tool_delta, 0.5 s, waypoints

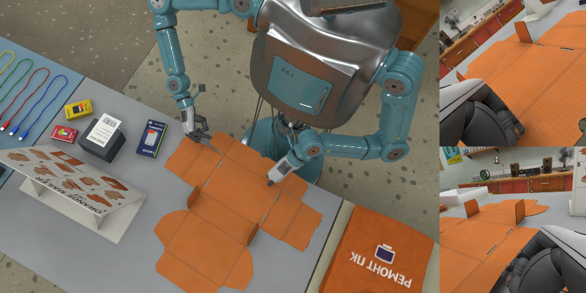R -56 1299 577, 69 67 -29, -39 0 -92, 0, tips 21 44 80, 18 45 123, 6 43 74. L 171 1316 430, -10 99 9, 68 0 73, 0, tips 21 -44 80, 18 -43 122, 6 -44 75. Base. Camera 2170, -1 92 38, 100 1 0

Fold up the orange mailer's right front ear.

R563510525500470500500t500501500i498511503m500500500 L500501509499500500500t501499500i498486504m500501499 B500500500
